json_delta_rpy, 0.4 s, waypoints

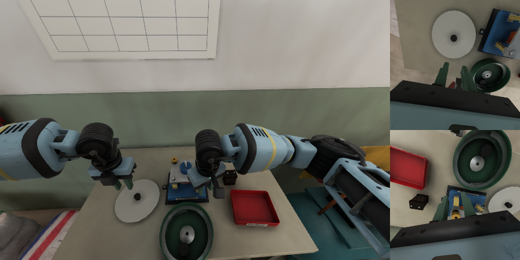R 359 -51 180, 1 -1 -100, -44 90 -1, 30. L 371 229 201, 0 0 -100, 0 -100 0, 30. Base. Camera 118 -4 624, 80 -4 -60, -4 -100 0

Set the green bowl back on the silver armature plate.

{"right": {"position": {"x": -26.8, "y": -7.7, "z": -29.5}, "rotation": {"roll": -0.2, "pitch": 0.9, "yaw": 52.0}}, "left": {"position": {"x": -18.6, "y": -22.3, "z": -21.2}}, "base": {"forward": -0.1, "left": 0.1, "turn_left": 0.0}}
